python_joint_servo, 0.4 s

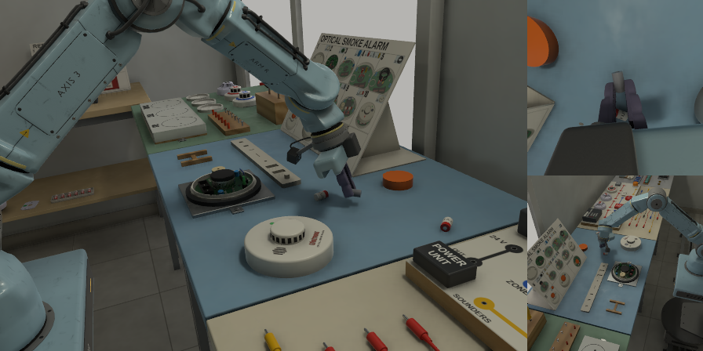R joints -9 44 0 87 -36 45 56, 679 49 34, 25 -22 -94, -65 -76 0, 12. Torso joints 440. Base. Camera 301 -621 384, 28 88 -38, 94 -34 -9
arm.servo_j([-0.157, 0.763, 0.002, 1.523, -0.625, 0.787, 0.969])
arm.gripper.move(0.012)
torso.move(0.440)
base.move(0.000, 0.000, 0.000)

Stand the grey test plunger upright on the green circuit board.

arm.servo_j([0.049, 0.747, 0.269, 1.444, -0.391, 1.272, 0.554])
arm.gripper.move(0.009)
